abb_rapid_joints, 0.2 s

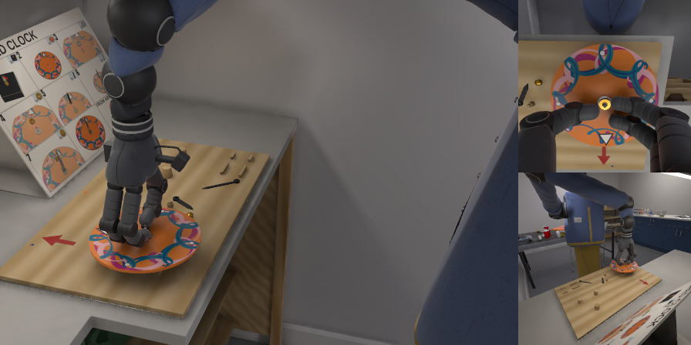R joints 112 -4 -109 101 -66 17 81, 611 244 64, 0 0 -100, -41 91 0, 14, tips 0 -19 159, 15 18 160, -15 17 160. Torso joints 591. Base. Camera -61 734 631, 57 -66 -49, -75 -67 3
MoveAbsJ [112.2,-3.9,-109.0,101.1,-65.8,17.5,81.0], vmax, fine, tool0;
g_MoveTo 14.3;
Set_thumb [0.0,-19.2,158.5];
Set_index [15.2,18.1,160.1];
Set_middle [-15.2,17.2,160.1];
Set_torso [591.0];
Set_base [0.0,0.0,0.0];

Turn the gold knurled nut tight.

MoveAbsJ [114.6,-4.8,-111.5,101.6,-62.1,19.1,56.9], vmax, fine, tool0;
g_MoveTo 14.4;
Set_thumb [0.0,-19.1,158.5];
Set_index [15.2,18.4,160.0];
Set_middle [-15.2,17.4,160.3];
Set_base [0.1,0.0,0.0];
